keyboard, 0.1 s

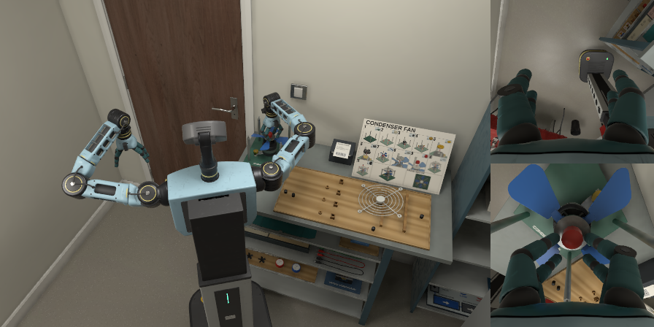R 92 1306 1594, 0 100 0, 87 0 50, 34, tips 19 -25 131, 19 25 131, -19 25 131, -19 -25 131. L -535 1143 1257, 0 100 0, 98 0 18, 112, tips 19 66 131, 19 -66 131, -19 -66 131, -19 66 131. Base. Camera 1457, -2 69 73, 100 4 0

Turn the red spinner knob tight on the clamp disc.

R> d2 w3 q12
